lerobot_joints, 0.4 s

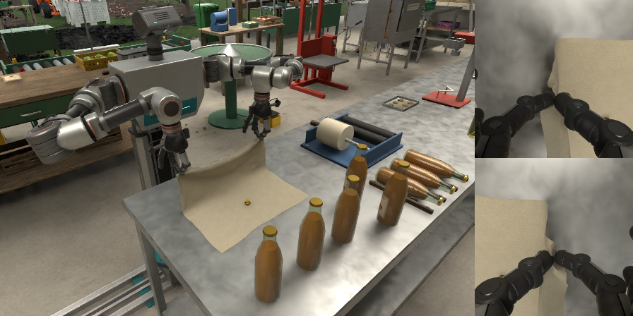R joints 87 44 -74 125 97 -100 -107, 506 -185 170, 0 5 -100, -99 -14 -1, 0, tips 0 -9 145, 23 78 145, 0 8 147, -23 78 145. L joints 94 43 -84 103 -85 96 54, 498 185 171, 1 -4 -100, 99 -11 1, 0, tips 0 9 145, 23 -78 145, 0 -8 147, -23 -79 145. Torso joints 696. Base. Camera 1319 -583 742, -67 53 -51, 63 78 -2
{"right_j1.pos": 87.3, "right_j2.pos": 44.2, "right_j3.pos": -74.2, "right_j4.pos": 124.5, "right_j5.pos": 96.5, "right_j6.pos": -99.6, "right_j7.pos": -107.3, "right_grip.pos": 0, "right_thumb_x.pos": 0.0, "right_thumb_y.pos": -9.3, "right_thumb_z.pos": 145.3, "right_index_x.pos": 23.0, "right_index_y.pos": 77.7, "right_index_z.pos": 144.9, "right_middle_x.pos": 0.0, "right_middle_y.pos": 7.8, "right_middle_z.pos": 147.3, "right_ring_x.pos": -23.0, "right_ring_y.pos": 77.7, "right_ring_z.pos": 144.9, "left_j1.pos": 93.7, "left_j2.pos": 43.4, "left_j3.pos": -83.9, "left_j4.pos": 103.0, "left_j5.pos": -84.7, "left_j6.pos": 95.5, "left_j7.pos": 54.1, "left_grip.pos": 0, "left_thumb_x.pos": 0.0, "left_thumb_y.pos": 9.1, "left_thumb_z.pos": 145.3, "left_index_x.pos": 23.0, "left_index_y.pos": -78.0, "left_index_z.pos": 144.9, "left_middle_x.pos": 0.0, "left_middle_y.pos": -8.0, "left_middle_z.pos": 147.2, "left_ring_x.pos": -23.0, "left_ring_y.pos": -78.6, "left_ring_z.pos": 145.2, "t1.pos": 696.2, "forward.pos": 0.0, "left.pos": 0.0, "turn_left.pos": 0.0}

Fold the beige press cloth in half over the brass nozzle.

{"right_j1.pos": 88.1, "right_j2.pos": 39.4, "right_j3.pos": -76.7, "right_j4.pos": 110.2, "right_j5.pos": 92.4, "right_j6.pos": -97.7, "right_j7.pos": -100.7, "right_grip.pos": 0, "right_thumb_x.pos": 0.0, "right_thumb_y.pos": 0.5, "right_thumb_z.pos": 141.2, "right_index_x.pos": 23.0, "right_index_y.pos": 78.3, "right_index_z.pos": 145.2, "right_middle_x.pos": 0.0, "right_middle_y.pos": -7.8, "right_middle_z.pos": 140.3, "right_ring_x.pos": -23.0, "right_ring_y.pos": 78.3, "right_ring_z.pos": 145.2, "left_j1.pos": 94.8, "left_j2.pos": 39.3, "left_j3.pos": -86.7, "left_j4.pos": 89.3, "left_j5.pos": -85.6, "left_j6.pos": 92.8, "left_j7.pos": 60.9, "left_grip.pos": 0, "left_thumb_x.pos": 0.0, "left_thumb_y.pos": -0.6, "left_thumb_z.pos": 141.4, "left_index_x.pos": 23.0, "left_index_y.pos": -78.6, "left_index_z.pos": 144.4, "left_middle_x.pos": 0.0, "left_middle_y.pos": 7.7, "left_middle_z.pos": 140.1, "left_ring_x.pos": -23.0, "left_ring_y.pos": -79.4, "left_ring_z.pos": 144.7, "t1.pos": 690.0, "forward.pos": 0.0, "left.pos": 0.0, "turn_left.pos": 0.0}
